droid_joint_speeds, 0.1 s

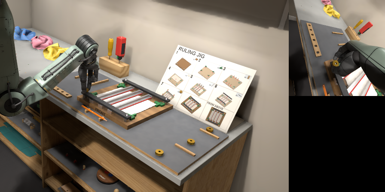R joints 13 -3 130 29 -102 -40, 460 22 839, -2 -1 -100, 77 64 -2, 24, tips 20 35 149, 31 77 150, 8 78 150, -13 49 79. Torso joints 591. Base. Camera -349 -937 1406, 72 55 -42, 64 -76 12

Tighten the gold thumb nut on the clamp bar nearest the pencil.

[-0.44, -0.34, 0.32, -1.01, 0.58, 1.39, 0.94, 0.001, 0.033, -0.002, 0.000, 0.000, 0.000, -0.003, -0.018, -0.002, 0.000, 0.000, 0.000, 0.000, 0.000, 0.000, 0.00]
